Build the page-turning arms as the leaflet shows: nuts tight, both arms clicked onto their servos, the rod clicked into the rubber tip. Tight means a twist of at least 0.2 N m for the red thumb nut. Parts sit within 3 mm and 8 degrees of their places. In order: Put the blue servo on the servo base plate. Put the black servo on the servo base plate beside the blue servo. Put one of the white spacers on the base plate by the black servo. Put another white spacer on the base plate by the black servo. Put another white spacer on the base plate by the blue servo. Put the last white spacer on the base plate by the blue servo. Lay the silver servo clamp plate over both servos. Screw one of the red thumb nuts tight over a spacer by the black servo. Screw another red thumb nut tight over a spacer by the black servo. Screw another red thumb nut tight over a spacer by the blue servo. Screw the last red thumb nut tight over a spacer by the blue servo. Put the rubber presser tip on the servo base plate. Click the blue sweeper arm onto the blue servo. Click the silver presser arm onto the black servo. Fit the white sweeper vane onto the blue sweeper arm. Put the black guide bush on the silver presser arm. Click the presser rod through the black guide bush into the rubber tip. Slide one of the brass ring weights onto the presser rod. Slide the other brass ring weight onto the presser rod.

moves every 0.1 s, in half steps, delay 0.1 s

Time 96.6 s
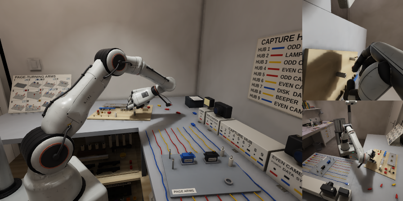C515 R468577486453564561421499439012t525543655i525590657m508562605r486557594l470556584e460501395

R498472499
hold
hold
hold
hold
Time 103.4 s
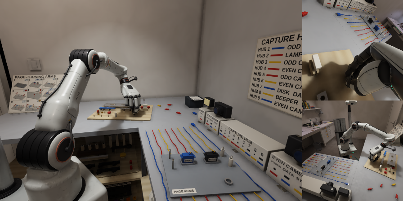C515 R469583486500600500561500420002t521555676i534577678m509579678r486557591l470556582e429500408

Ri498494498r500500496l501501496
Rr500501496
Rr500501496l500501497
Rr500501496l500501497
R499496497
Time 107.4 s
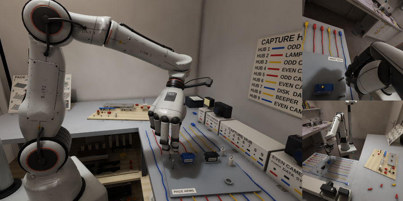C515 R518569360500600500461500408000t521558675i534575678m508579678r486561579l469560572e435476353

hold
hold
R500500500t500509497i498495498
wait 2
R498500499
hold
R503502499496500503500
R509506500490500506500
R513512500484500510500
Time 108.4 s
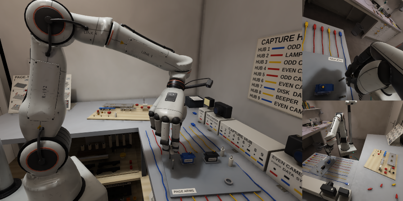C515 R519569360498600498461497408000t521558675i534575678m508579678r486561579l469560572e436477354

R514514498484500510500
R512510499487500507500
R505504498494500504500
hold
hold
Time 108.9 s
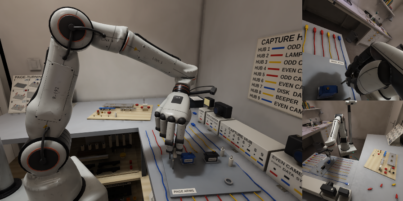C515 R521572359492599487462485409000t521558675i534575678m508579678r486561579l469560572e445479359

hold
R496500498
R495502497
R495504497
R495506497
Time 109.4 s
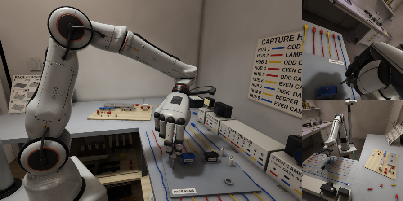C515 R521572359492599487462485409000t521558675i534575678m508579678r486561579l469560572e445479359

R495504497
R496504498
R498504499t499509497
R500506500
hold
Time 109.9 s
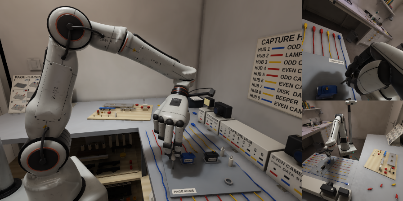C515 R520574359492599487462485409000t521558675i534575678m508579678r486561579l469560572e445479358

hold
hold
R500510500
R500522500
R498528499
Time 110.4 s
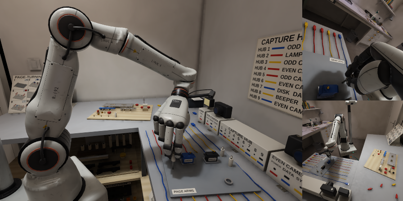C515 R520576359492599487462485409000t520558675i534575678m508580678r486561579l469560572e445479359

R498526499
R500526500
R500524500
R500514500
hold
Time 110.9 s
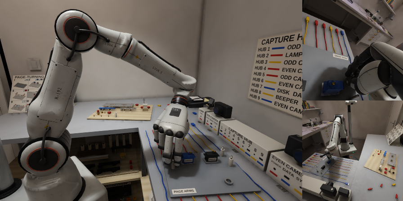C515 R520583359492599487462485409000t520558675i534575678m508580678r486561579l469560572e448480360

hold
Rt500506498i499496498m501494497
Rt500502499i500499499m500498499
Rt500499500i500501500m499500500
Rt500499500i500501500m500501500
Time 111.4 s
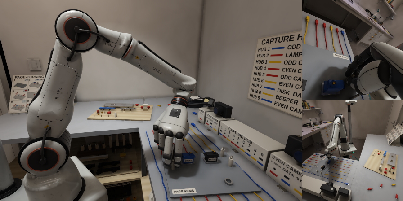C515 R520583359492599487462485409000t520557675i534576677m508581678r486561579l469560572e448480360

Rt500498500i499502500m500502500
Rt500497500i499502500m500502500
Rt500494500i500507500m500505499r500499502l500499502
Rt501491501i501513500m501508499r500500505l500500504
Rt501492501i500513500m502508499r500497508l500499505
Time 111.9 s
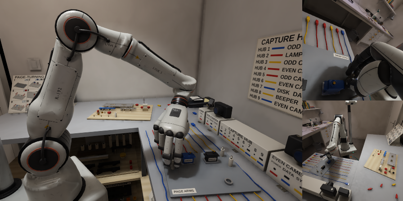C515 R520583359492599487462485409011t520552675i534582677m508586678r486561581l469559574e448480360

Rt501494501i500506500m501503500r500499504l501497508
Ri500500501m500498501r500496506l502497505
Ri500498500r500497505l501498504
Ri500498500m500498500r500498504l500500503
Rr500500503l500500502
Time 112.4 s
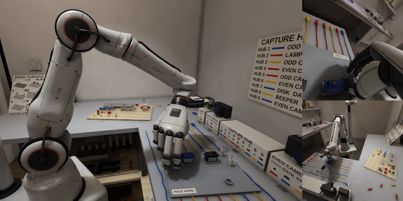C515 R520583359492599487462485409023t521545676i534589678m509589678r486556591l470556583e448480360

Rr500501502
R498496499i500501500l501500501
R498478499i500499500
R498456499
R495444504
R491446513500498500500
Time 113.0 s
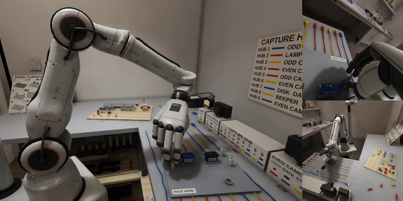C515 R520577359492599487462485409023t521545676i534588678m509589678r486557594l470556585e446480359

R476454535500494500500
R460464556500490500500
R447478572501486498500
R444490579503484499500
R439496583504484500500
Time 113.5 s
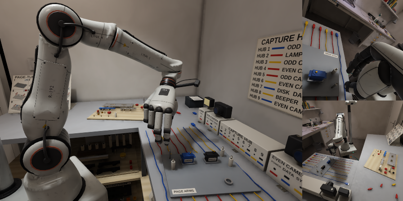C515 R509567375495599488471487405023t521545676i534588678m509589678r486557594l470556585e436477359

R438498585504484500500
R438500585504484502500
R441500584504484502500
R441500584506484501500
R440500586506484501500
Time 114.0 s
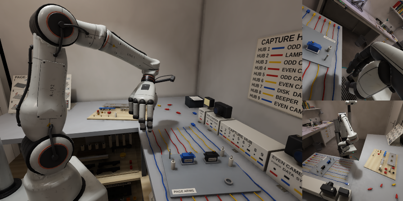C515 R494567396498599489485488402023t521545676i534588678m509589678r486557594l470556585e432477361

R441498584506486501500
R441500584506486501500
R441500584506484501500
R441500584505484503500
R441500584505484503500
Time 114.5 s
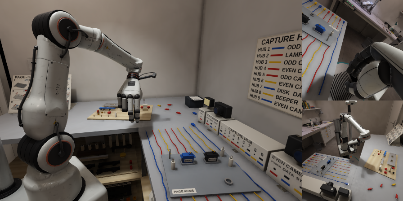C515 R478567420500600491500491400023t521544676i534588678m509589678r486557594l470556585e430478367

R442500587506484501500
R441498584506484501500
R442498583506484501500
R441500584506484501500
R443500585506482501500
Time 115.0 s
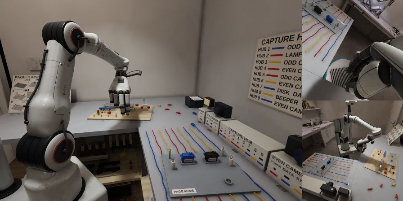C515 R461567443501600494515494401023t521544676i534588678m509589678r486557594l470556585e428481379

R443498585507482504500
R443498585507484504500
R446502580506484501500
R447506576506486501500
R453510570505488503500
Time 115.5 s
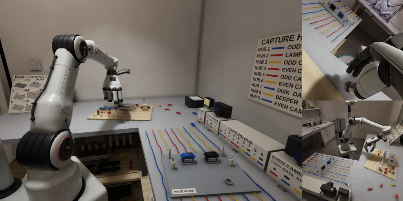C515 R445567466501600497530497405023t521544676i534588678m509589678r486557594l470556585e424489394

R460516560505488503500
R471528544506490501500
R483534529504494500500
R492522516504496502500
hold
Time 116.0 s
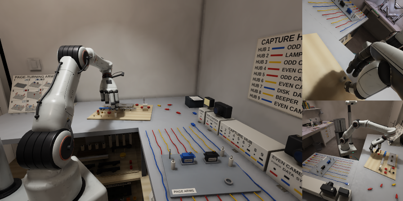C515 R436574479501600499537499407023t521544676i534588678m509589678r486557594l470556585e420497405

hold
hold
R501500498
hold
R503508495
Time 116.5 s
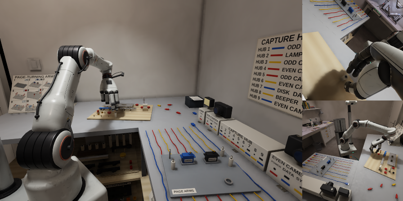C515 R436575480500600500538500407023t521544676i534588678m509589678r486557594l470556585e419497406

R511522492
R513532493
R507534495
R502526496
R499510497
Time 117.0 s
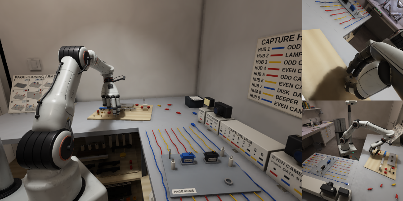C515 R438582479500600500538500407023t521544676i534588678m509589678r486557594l470556585e420497406

R499500497
hold
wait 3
R500496496
hold
hold
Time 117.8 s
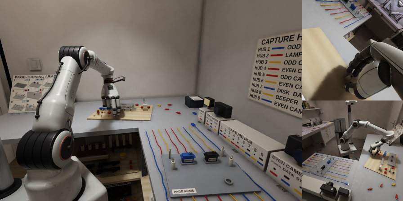C515 R438583479500600500538500407023t521544676i534588678m509589678r486557594l470556585e420497406

hold
Rt500505500i500496500m500495500
hold
Rt500504500i500495500m500495500
Rt500504500i500495500m500495500
Rt500504500i500495500m500495500
Rt500504500i500495500m500495500
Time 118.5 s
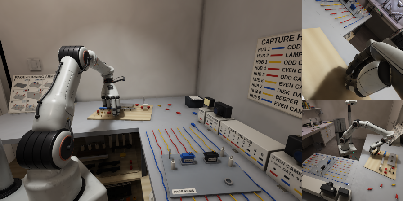C515 R438583479500600500538500407011t521550677i534582678m509582678r486557594l470556585e420497406

Rt500504500i500495500m500495500
Rt500501500i499499500m500499500
R501498498t500505498i499498499m500498498r500500499l500500499
Rt501510496i498496498m500496497r500500496l500500496
Rt501512496i499494498m500494497l501500496
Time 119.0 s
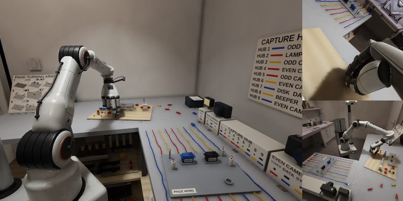C515 R438583479500600500538500407004t521553677i534579678m509578678r486557593l470556584e420497406

Rr500500496l501501496
Rt501510497r500500496l501501496
Rm499494497r500500496
Rr500501496l500501497
Rr500501496l500501497
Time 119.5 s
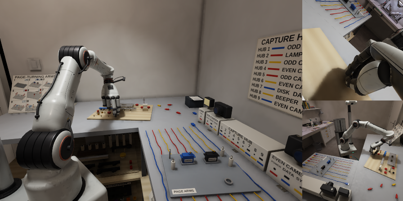C515 R438583479500600500538500407002t522555676i534578678m509578678r486557586l470557578e420497406

hold
R499488497r499501497l500501497
R499470497
R505448496m500495498r499502498l500501498
R510432494500502500500
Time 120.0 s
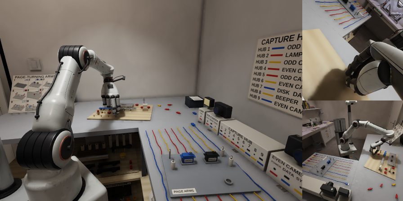C515 R438580479500600500538500407002t522555676i534578678m509578677r486558581l469559573e420496405

R527430487500506500500
R548436477500512500500t500509497i498494497r500502499
R569452466500516500500
R584468458498518499500
R595484454498520499500
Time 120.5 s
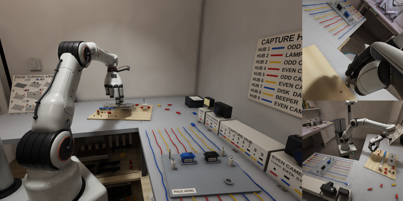C515 R448563474500600501531501405002t521555676i534578678m509578678r486561580l469559572e424493400

R599494452498522499500
R601500448498524499500
R601500448498524499500
R598498445498524499500
R592498439498524499500
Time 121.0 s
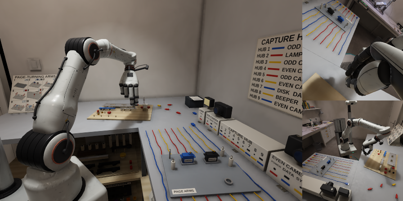C515 R478561460499600500508500400002t521555676i534578677m509578678r486561580l469559572e438491395

R587498430499524497500
R580498422501524498500
R572498416501524498500
R564498409498526499500
R556498403498526499500
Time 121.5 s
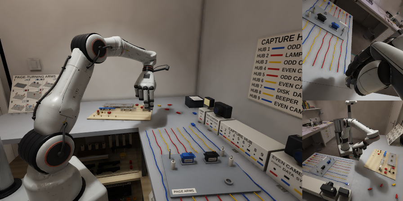C515 R498561443500600501487501401002t521555676i534578677m509578678r486561580l469559572e444488387

R547498400498524499500
R536498395498524499500
R528498393498524499500
R523498390498522499500
R518500390496522500500
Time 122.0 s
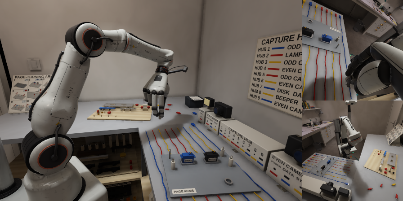C515 R511561415500600501464501407002t521555676i534578677m509578678r486561580l469559572e446483374

R515500391496522500500
R515502395497522501500
R513506404497520501500
R511512413497518501500
R510522429498514499500
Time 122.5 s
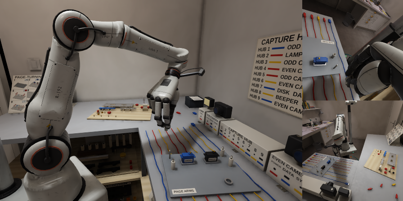C515 R516562387500600501445501416002t521555676i534578677m509578678r486561580l469559572e444479362

R508534450498510499500
R504532471
R499516488
R498502499498500499500
hold
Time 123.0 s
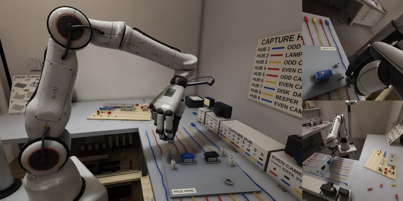C515 R518569375500600501439501421002t521555676i534578677m509578678r486561580l469559572e444479359

hold
hold
hold
Rt501509497i499495498m499494497
R497500501
hold
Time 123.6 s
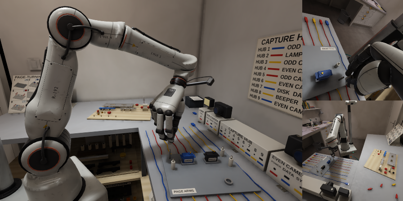C515 R518569375500600500439500421002t521555676i534578677m509578678r486561580l469559572e444479359

hold
hold
R502504492
R505510487
R506512485
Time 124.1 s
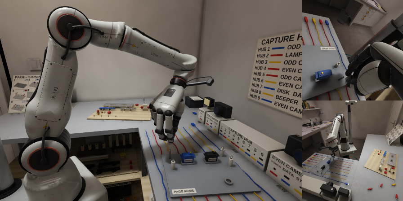C515 R518569374500600500439500421001t521555676i534578677m508578677r486561580l469559572e444479359

R505512487502500501500
R501510489
R496506494
R494504499
R496504500
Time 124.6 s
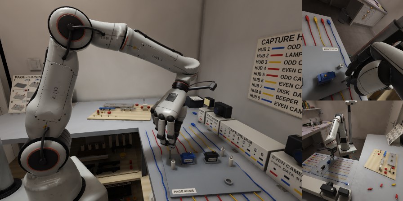C515 R519572372499600501439501421001t521555676i534578677m508578677r486561580l469559572e445479359

R498504499
R500504500
hold
hold
hold
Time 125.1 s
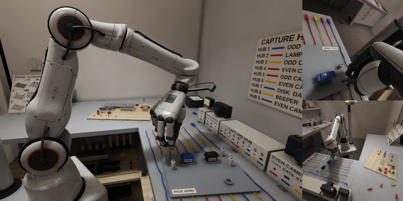C515 R518574372500600501439501421001t521555676i534578677m508578677r486561580l469559572e445479359

R499510497
R498522499
R498528499
R500528500
R500526500501500498500
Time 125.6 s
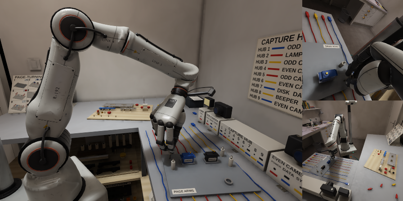C515 R518579372499600501439500421001t522555676i534577677m508577677r486561580l469559572e446480359

R498524499
R498514499
R500504500
hold
hold
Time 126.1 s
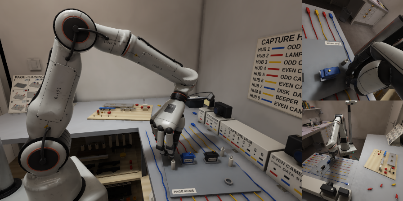C515 R519583372500600501439501421001t522555676i534577677m508577677r486561580l469559572e447480360

Rt500504499i499498499m500498499
Rt500499500i500499500m500499500
Ri500501500m500501500
Rt500499500i500501500m500502500
Rt500498500i500502500
Rt500497500i500503500m500503500
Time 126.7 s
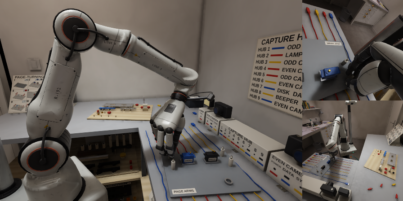C515 R519583372500600501439501421006t521553676i534580678m508580677r486561580l469559572e447480360

Rt500493500i500509500m500509500r500500504l501498504
Rt500493500m501510500r500499506l500498504
Rt500495501m501506501r500495507l501498508
Rr500497506l501498506
Rm500499500r500498505l500500504
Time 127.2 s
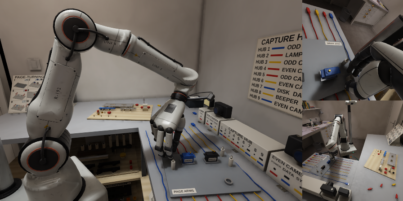C515 R519583372500600501439501421023t521545677i534589678m509590678r486557588l470556580e447480360

Rl500500503
Rr500500503
Rr500500503l501500502
Rr500501502l501499502
R498486499t500494500i499505501m500505500
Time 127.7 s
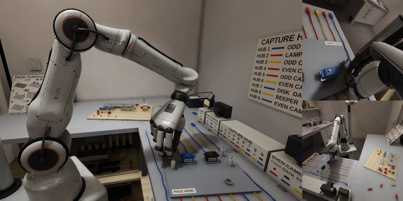C515 R519583372500600501439501421023t521545677i534589678m509589678r486556593l470556584e447480360

R498464499t500488500i499511501m500511500
R498448504500496500500t500484500i500515500m500515500
R494442512500492500500t500483500i500517500m500517500
R485448526500482500500t500483500i500517500m500517500
R475464541500472500500t500483500i500517500m500517500
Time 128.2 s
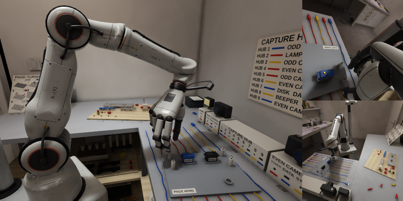C515 R517570375500600502445502417069t521522677i534612678m509612678r486557593l470555585e442478358

R470480554498464499500t500486500i500513500m500513500
R469490556497462501500
R469494556499462502500
R470498554502464501500
R470500554502464501500
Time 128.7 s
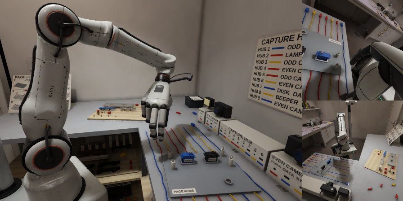C515 R510567388500600500474500404095t521508677i534624678m509624678r486557593l470555585e436477359

R470500554500462500500
R469500556500462500500
R470500554503464499500
R470500554503464499500
R470500554502464501500
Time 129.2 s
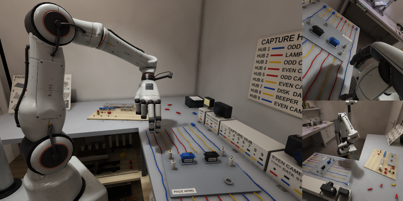C515 R501568404500600500509500400095t521508677i534624678m509624678r486557593l470555585e430476359

R470498554502462501500
R471498552502462501500
R470500554502462501500
R470502554502464501500
R470500554504464502500
